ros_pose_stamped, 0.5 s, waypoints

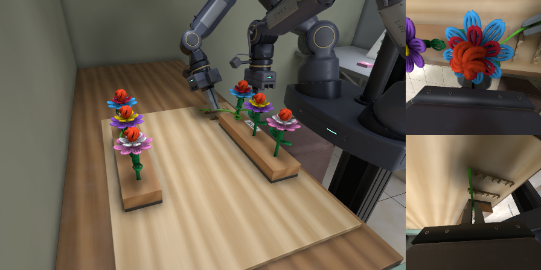R 451 -192 64, -22 49 -84, -91 -41 0, 5. L 351 -92 86, 5 18 -98, -4 -98 -18, 5. Base. Camera 780 518 432, -32 -79 -53, -93 36 2
right_pose: {position: {x: 0.4505, y: -0.1915, z: 0.0642}, orientation: {x: -0.805, y: 0.524, z: 0.235, w: 0.151}}
right_gripper: {position: 0.0048}
left_pose: {position: {x: 0.3515, y: -0.0915, z: 0.0863}, orientation: {x: -0.995, y: 0.023, z: -0.024, w: 0.090}}
left_gripper: {position: 0.0048}
base: {forward: 0.0000, left: 0.0000, turn_left: 0.000}

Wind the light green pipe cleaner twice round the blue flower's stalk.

right_pose: {position: {x: 0.4798, y: -0.1540, z: 0.0682}, orientation: {x: -0.918, y: 0.329, z: 0.208, w: 0.076}}
right_gripper: {position: 0.0002}
left_pose: {position: {x: 0.3769, y: -0.0564, z: 0.0822}, orientation: {x: -0.884, y: 0.346, z: -0.183, w: 0.257}}
left_gripper: {position: 0.0000}
base: {forward: 0.0000, left: 0.0001, turn_left: 0.000}
